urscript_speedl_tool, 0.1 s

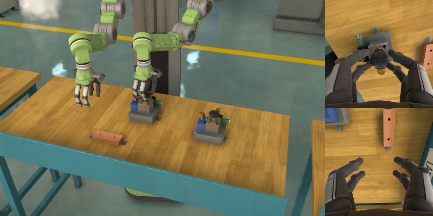R -327 821 1251, 0 100 0, -34 0 -94, 69, tips 18 -42 147, 18 43 147, -18 43 147, -18 -43 147. L -93 861 1349, 0 100 0, -54 0 -84, 40, tips 18 28 146, 18 -28 146, -18 -27 146, -18 28 147. Base. Camera 991, -1 57 82, 100 2 0

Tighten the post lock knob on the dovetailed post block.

speedl(in_tool([0.000, 0.000, 0.000, 0.00, 0.00, 0.00]), a=5) # right
rq_move(114) # right
set_thumb([0.000, 0.000, 0.000]) # right
set_index([0.000, 0.000, 0.000]) # right
set_middle([0.000, 0.000, 0.000]) # right
set_ring([0.000, 0.000, 0.000]) # right
speedl(in_tool([-0.005, 0.000, 0.002, -0.01, 0.00, -1.99]), a=5) # left
rq_move(177) # left
set_thumb([0.000, 0.000, 0.000]) # left
set_index([0.000, 0.000, 0.000]) # left
set_middle([0.000, 0.000, 0.000]) # left
set_ring([0.000, 0.000, 0.000]) # left
set_base([0.000, 0.000, 0.00])
